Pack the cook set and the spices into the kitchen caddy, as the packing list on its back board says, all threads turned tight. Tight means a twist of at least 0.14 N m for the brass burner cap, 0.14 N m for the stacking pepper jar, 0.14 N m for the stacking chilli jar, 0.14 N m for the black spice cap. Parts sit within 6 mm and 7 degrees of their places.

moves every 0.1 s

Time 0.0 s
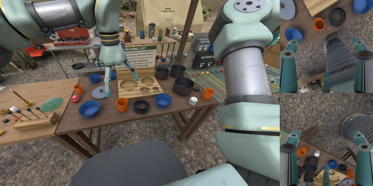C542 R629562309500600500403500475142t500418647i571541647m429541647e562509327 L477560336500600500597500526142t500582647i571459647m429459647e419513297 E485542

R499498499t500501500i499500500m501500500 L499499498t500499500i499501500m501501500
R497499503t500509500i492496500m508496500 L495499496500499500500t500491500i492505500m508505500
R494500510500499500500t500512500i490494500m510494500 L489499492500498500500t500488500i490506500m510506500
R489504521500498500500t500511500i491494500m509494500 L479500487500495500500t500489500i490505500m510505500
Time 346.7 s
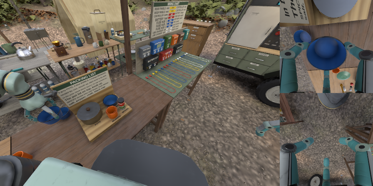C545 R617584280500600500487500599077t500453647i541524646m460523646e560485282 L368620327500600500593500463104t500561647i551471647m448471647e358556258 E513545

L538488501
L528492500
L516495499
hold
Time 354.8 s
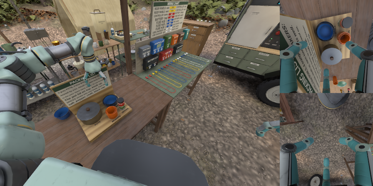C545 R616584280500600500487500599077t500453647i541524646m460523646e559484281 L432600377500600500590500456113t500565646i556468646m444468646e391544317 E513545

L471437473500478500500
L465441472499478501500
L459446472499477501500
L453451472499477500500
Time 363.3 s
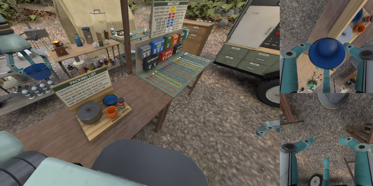C545 R617584280500600500487500599077t500453647i541524646m460523646e560484282 L373562357500600500596500527093t500558647i546474647m453474647e373529292 E513545

L572494504500527499500
L572504506499526499500
L571512510500526499500
L569520514500526500500
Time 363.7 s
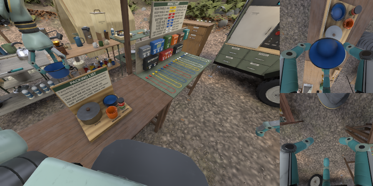C545 R617584280500600500487500599077t500453647i541524646m460523646e560484282 L397563360500600500600500495093t500558647i546474647m453474647e377528297 E513545

L565527518500526499500
L559534522500525499500
L554540526500524499500
L547547528501524499500
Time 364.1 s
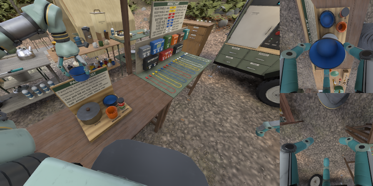C545 R617584280500600500487500599077t500453647i541524646m460523646e560484282 L416572366500600499595500469093t500558647i546474647m453474647e384531308 E513545

L541553528501524499500
L534558527501523499500
L529562525501522500500
L523566522501520500500
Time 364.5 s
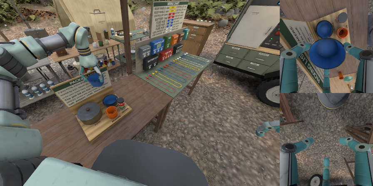C545 R616584280500600500487500599077t500453647i541524646m460523646e559484281 L431593377500600499581499441093t500558647i546474647m453474647e392539318 E513545

L518569518501519500500
L513570514500518499500
L510568510500516499500
L506560506501513500500
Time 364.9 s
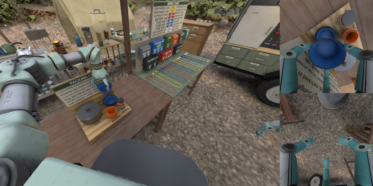C545 R616584279500600500487500599077t500453647i541524646m460523646e559484281 L436618383500600499566499425093t500558647i546474647m453474647e398551324 E513545

L504551503501510500500i491506499
L503540501501508500500
L502531499501506500500
L501519499
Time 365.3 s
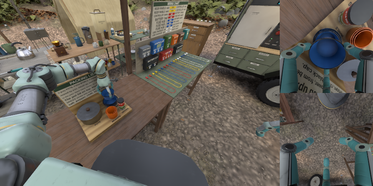C545 R616584279500600500487500599077t500453647i541524646m460523646e559484281 L437634384500600499558499418093t500558646i546475647m454474647e401559325 E513545

hold
hold
hold
hold
L501505497
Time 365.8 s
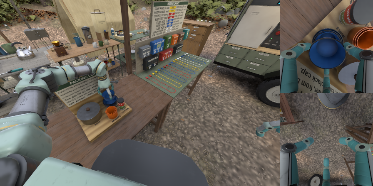C545 R616584279500600500487500599077t500453647i541524646m460523646e559484281 L437637384500600500557500418093t500558646i546475647m454474647e401561325 E513545

L501513497
L501521497
L501525498
L501524498
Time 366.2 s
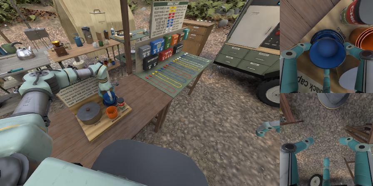C545 R616584280500600500487500599077t500453647i541524646m460523646e559484281 L437643384500600500556500417093t500558646i546475647m454474647e402564325 E513545

L501520498
L501514498
L500509499
L500505499
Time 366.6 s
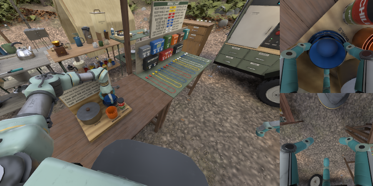C545 R616584279500600500487500599077t500453647i541524646m460523646e559484281 L437649384500600500557500418093t500558646i546475647m454474647e403568325 E513545

hold
hold
hold
Lt500495501i492504500m507505500
Lt500498500i497501500m502502500
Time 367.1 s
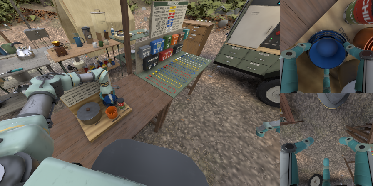C545 R616584279500600500487500599077t500453647i541524646m460523646e559484281 L437651384500600500557500418093t500558647i546475647m454474647e403568326 E513545

Lt500501500i501500500m499499500
Lt500502500i502499500m498498500
Lt500503500i503499500m498498500
Lt500504500i504498500m497498500
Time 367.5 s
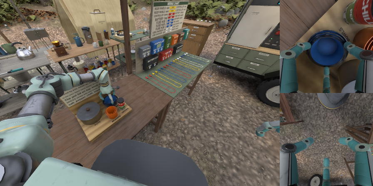C545 R616584279500600500487500599077t500453647i541524646m460523646e559484281 L437651384500600500557500418099t500561647i549473647m451473647e403568326 E513545

Lt500504500i506496500m494496500
Lt500501500m495497500
Li503497500
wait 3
L501496498
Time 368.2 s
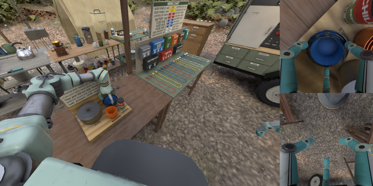C545 R616584280500600500487500599077t500453647i541524646m460523646e559484281 L437650384500600500557500418109t500563647i554469647m446469647e403568326 E513545

L501489498
L501481498t500494500i497501500m503501500e500495502
L499469495500498500500t500486500i490505500m510505500e494488498
L496460490500494500500
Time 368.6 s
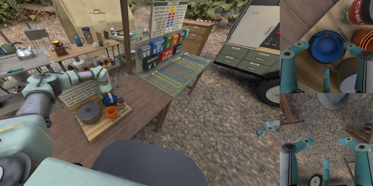C545 R616584279500600500487500599077t500453647i541524646m460523646e559484281 L437645383500600500557500418100t500556647i551471647m449471647e402566325 E513545

L491454477500490500500i490506500m510506500
L485455464500487500500i490506500m510506500
L478461450499485501500t500498500i496502500m504502500
L473468442499482500500t500497500i496502500m504502500
